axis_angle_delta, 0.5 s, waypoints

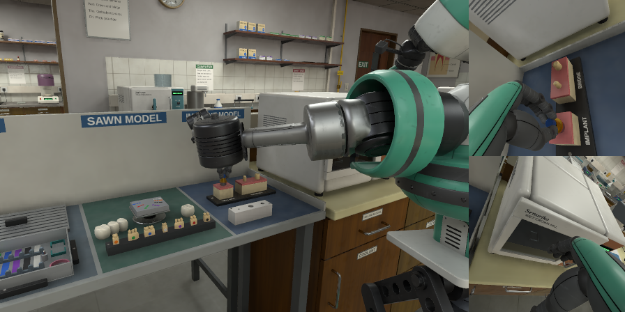R 392 -30 333, 0 0 -100, 100 0 0, 96, tips 15 -12 123, 21 106 124, 4 106 125, -13 107 122, -28 104 102. L 525 443 96, -1 -1 -100, -74 68 0, 7, tips 16 -34 124, 23 -56 125, 6 -57 126, -10 -41 57, -21 -41 52. Base. Camera -468 551 411, 96 -14 -24, -14 -99 2

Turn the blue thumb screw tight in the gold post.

right position: 0.0 0.0 0.0; rotation: 0.90 -0.44 0.08 0.1
left position: 0.0 -0.2 0.0; rotation: 0.01 0.02 1.00 37.8; gripper: 1.9; thumb: 0.0 0.7 0.0; index: 0.0 -0.9 0.0; middle: 0.0 -0.8 0.0; ring: 0.0 0.0 0.3; little: 0.0 0.1 0.2
base: 0.0 0.0 0.0
